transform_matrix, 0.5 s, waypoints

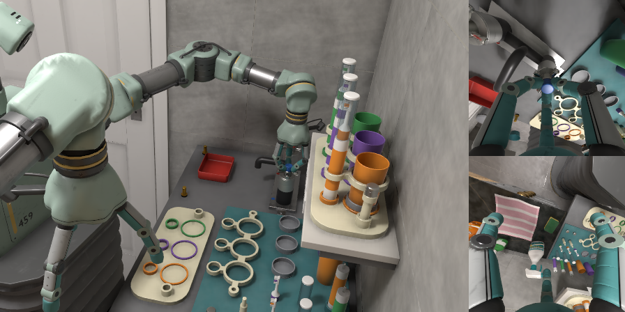R 361 -162 396, 0 0 -100, 0 100 0, 142, tips 0 -82 147, 71 41 147, -71 41 147. L 456 574 137, 0 0 -100, 98 -21 0, 14, tips 0 16 146, 12 -8 145, -12 -8 146. Base. Camera 669 -507 841, -28 80 -53, 93 37 7
right matrix: -1.000 0.002 -0.005 0.361 0.002 1.000 -0.001 -0.162 0.005 -0.001 -1.000 0.396; gripper: 0.142; thumb: 0.000 -0.082 0.147; index: 0.071 0.041 0.147; middle: -0.071 0.041 0.147
left matrix: 0.213 0.977 -0.001 0.456 0.977 -0.213 -0.003 0.574 -0.003 -0.001 -1.000 0.137; gripper: 0.014; thumb: 0.000 0.016 0.146; index: 0.012 -0.008 0.145; middle: -0.012 -0.008 0.146
base: 0.000 0.000 0.000

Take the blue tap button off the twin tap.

right matrix: -1.000 0.002 -0.003 0.360 0.002 1.000 0.001 -0.163 0.003 0.001 -1.000 0.396
left matrix: 0.213 0.977 0.001 0.456 0.977 -0.213 -0.003 0.574 -0.002 0.002 -1.000 0.152; gripper: 0.013; thumb: 0.000 -0.007 0.132; index: -0.015 0.010 0.124; middle: 0.015 0.010 0.124
base: -0.001 0.000 0.000
